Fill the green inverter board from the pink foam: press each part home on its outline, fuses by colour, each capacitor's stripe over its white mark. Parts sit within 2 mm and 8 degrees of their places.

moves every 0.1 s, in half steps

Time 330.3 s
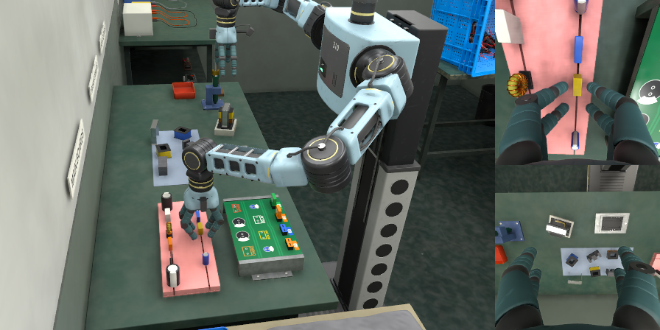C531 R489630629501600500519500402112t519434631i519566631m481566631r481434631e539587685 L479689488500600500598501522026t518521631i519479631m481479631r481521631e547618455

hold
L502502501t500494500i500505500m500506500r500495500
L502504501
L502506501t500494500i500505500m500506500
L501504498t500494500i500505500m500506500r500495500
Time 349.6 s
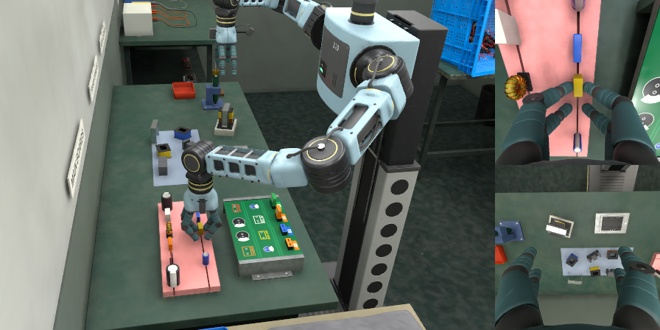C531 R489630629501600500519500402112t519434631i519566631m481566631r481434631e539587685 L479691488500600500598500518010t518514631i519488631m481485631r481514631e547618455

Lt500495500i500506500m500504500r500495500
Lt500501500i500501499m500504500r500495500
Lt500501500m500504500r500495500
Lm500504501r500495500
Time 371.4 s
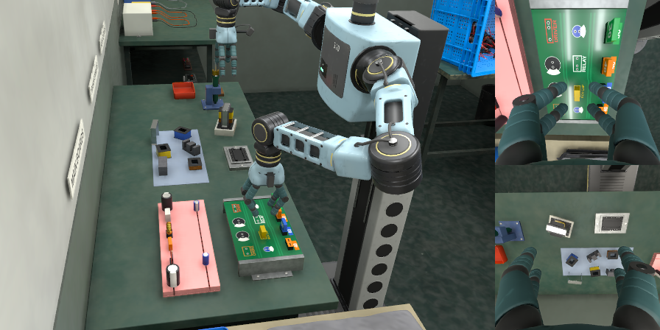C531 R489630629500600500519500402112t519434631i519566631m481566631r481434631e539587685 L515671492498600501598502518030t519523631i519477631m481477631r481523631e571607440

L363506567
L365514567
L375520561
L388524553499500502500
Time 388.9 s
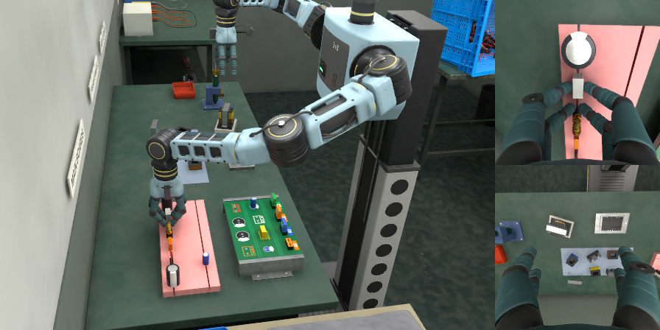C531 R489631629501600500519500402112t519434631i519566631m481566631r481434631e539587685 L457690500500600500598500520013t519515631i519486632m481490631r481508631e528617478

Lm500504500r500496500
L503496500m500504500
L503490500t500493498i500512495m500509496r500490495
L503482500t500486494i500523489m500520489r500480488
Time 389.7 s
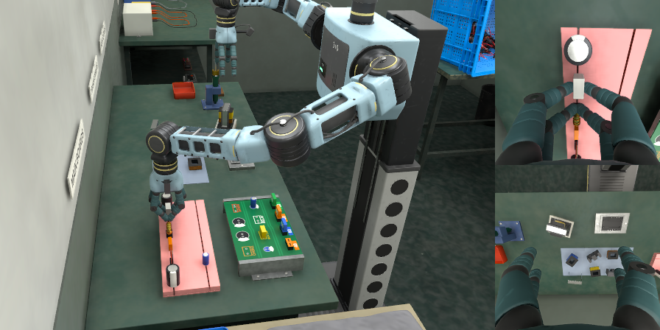C531 R489630629501600500519500402112t519434631i519566631m481566631r481434631e539587685 L457685500500600500598500519008t519513630i519489631m481494630r481504630e528616476

L503492500
hold
hold
L507488498500494500500
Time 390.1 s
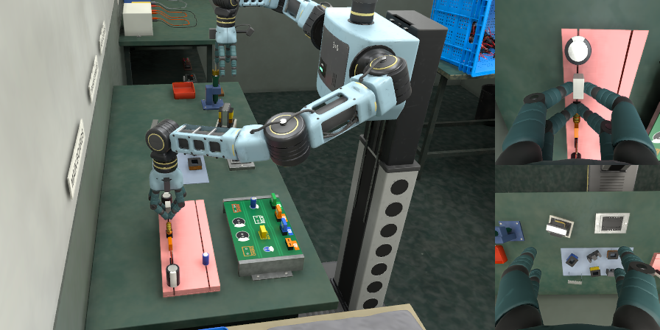C531 R489631629501600500519500402112t519434631i519566631m481566631r481434631e539587685 L457685501500600500598500520008t519513630i519489631m481494630r481504630e528615476

L516480499500484500500
L533474500500462500500e520506470
L550472500500442500500
L570474500501418498500
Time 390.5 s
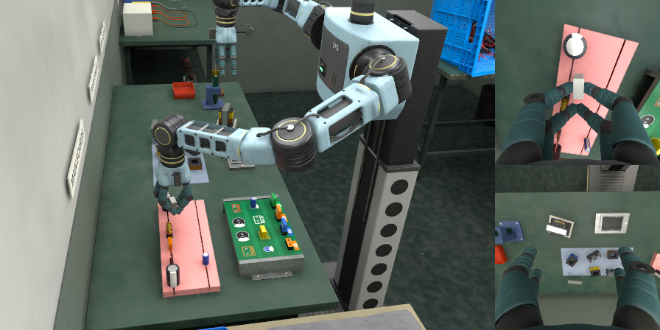C531 R489631629501600500519500402112t519434631i519566631m481566631r481434631e539587686 L463680501500600500590500544008t519513630i519489631m481494630r481504630e532616471

L582476501501402498500
L586482505501392498500
L587484507501390498500
L586488509501388498500
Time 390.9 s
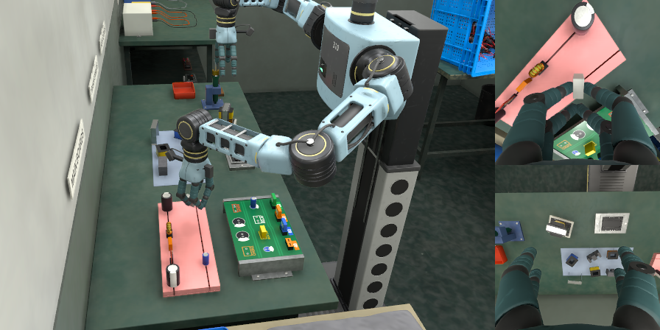C531 R489630629501600500519500402112t519434631i519566631m481566631r481434631e539587686 L477677502500600500545500589008t519513630i519489631m481494630r481504630e541618461

L583490512501388498500
L580494513501388498500
L578496513501388498500
L573498512501388498500
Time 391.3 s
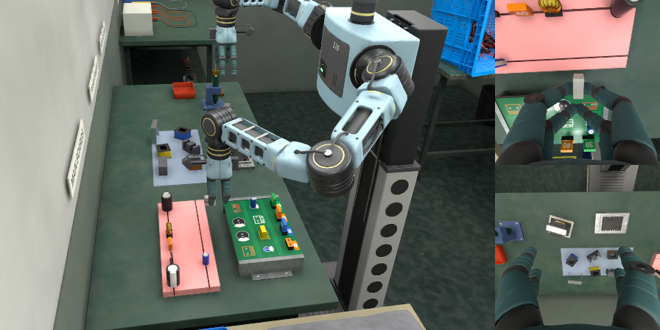C531 R489630629501600500519500402112t519434631i519566631m481566631r481434631e539587685 L491676504499600500479499598008t519513630i519489631m481494630r481504630e549620455

L572498511501388498500
L567500510501388498500
L564502508501388498500
L561506505501388498500
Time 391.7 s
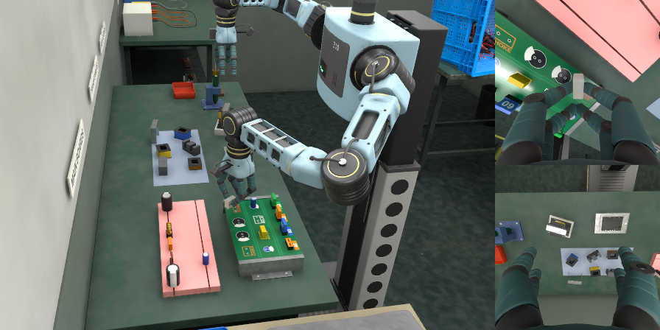C531 R489630629501600500519500402112t519434631i519566631m481566631r481434631e539587685 L502676506499600501422499562008t519513630i519489631m481494630r481504630e557623452

L559508504501390498500
L554512501500398497500
L548514499498408499500
L541518495498424499500
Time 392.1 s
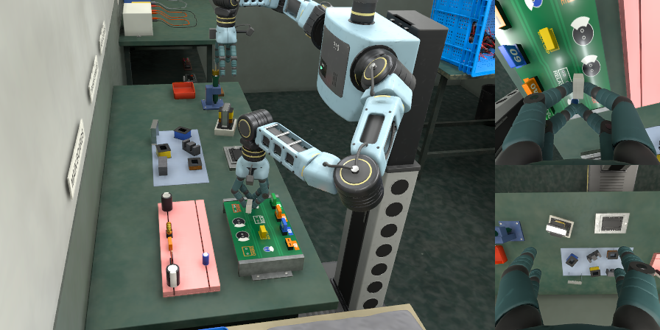C531 R489630629501600500519500402112t519434631i519566631m481566631r481434631e539587685 L512678506499600500400499506008t519513630i519489631m481494630r481504630e563625450

L532520497500438500500
L522520497500458500500
L514518498500476500500
hold
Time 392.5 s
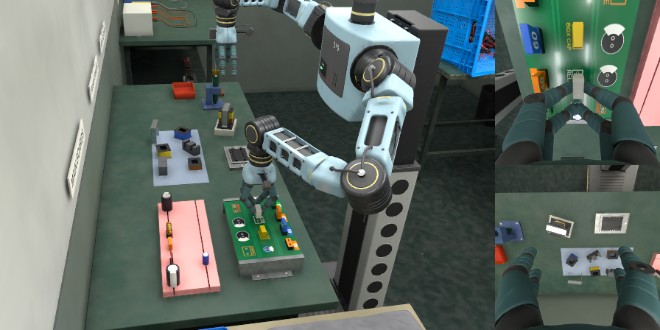C531 R489630629501600500519500402112t519434631i519566631m481566631r481434631e539587685 L515681505499600499402499481008t519513630i519489631m481494630r481504630e567626449

hold
hold
hold
hold
L502500501
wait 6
L500504500
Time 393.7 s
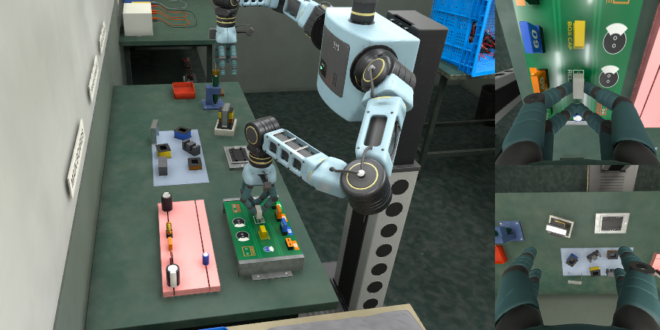C531 R489630629501600500519500402112t519434631i519566631m481566631r481434631e539587685 L515682506499600499402499481008t519513630i519489631m481494630r481504630e567626449

L500508500501498498500
L500512500
L503512500
L503510500
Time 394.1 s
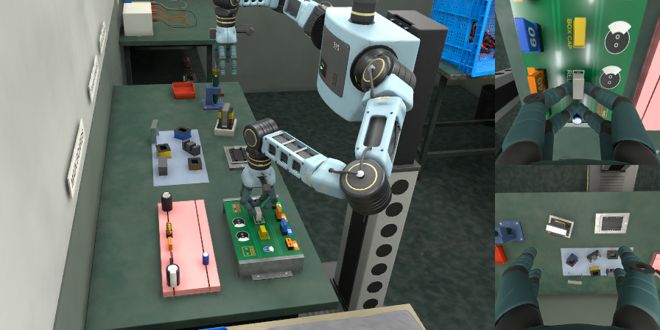C531 R489630629500600500519500402112t519434631i519566631m481566631r481434631e539587685 L515684506500600500402500480008t519513630i519489631m481494630r481504630e567627450

L502512497
L502512497
L502512497500500500500
hold
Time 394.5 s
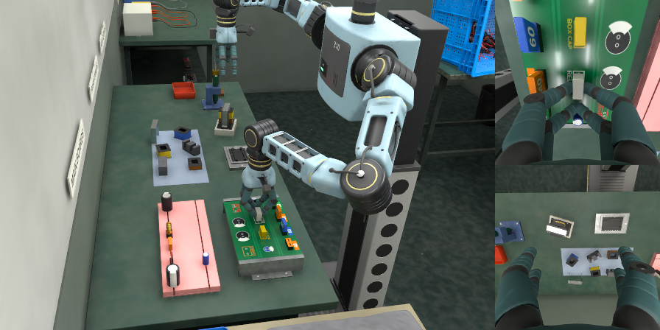C531 R489630629500600500519500402112t519434631i519566631m481566631r481434631e539587685 L515684506500600499402500480007t519513629i519489631m481494630r481504630e567627450

Lt500484493i500529483
hold
hold
L502516497
L502520497
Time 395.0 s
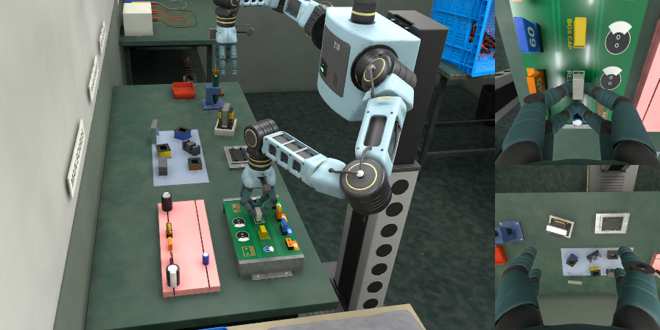C531 R489631629500600500519500402112t519434631i519566631m481566631r481434631e539587685 L515684506500600499402500480007t519513629i519489631m481494630r481504630e567627450

L502524497
L502526497t500483492
L502526497
L504524495
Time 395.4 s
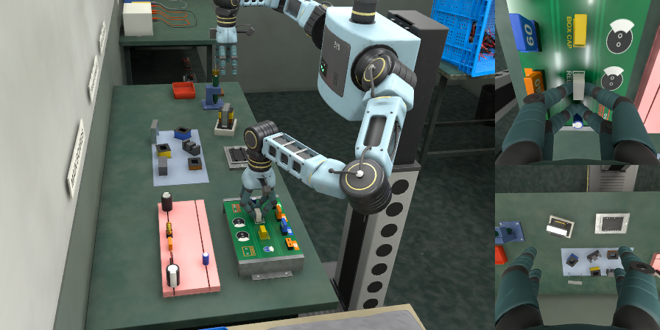C531 R489631630500600500519500402112t519434631i519566631m481566631r481434631e539587685 L515685506500600498402499480007t519513629i519490630m481494630r481504630e567628450

L502522497
L501518498
L501510498
L501504498
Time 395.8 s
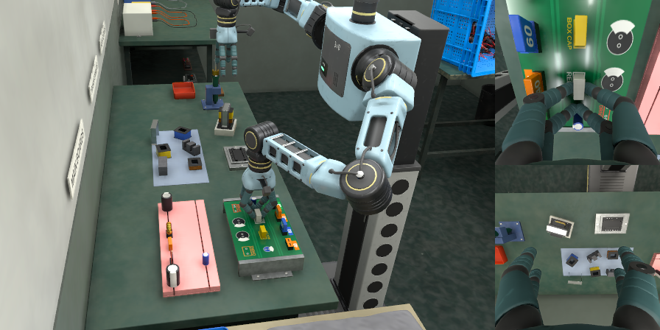C531 R489631629500600500519500402112t519434631i519566631m481566631r481434631e539587685 L515686506500600498402499480007t519513629i519490630m481494630r481504630e567628450

L501502498
hold
hold
hold
L500500500
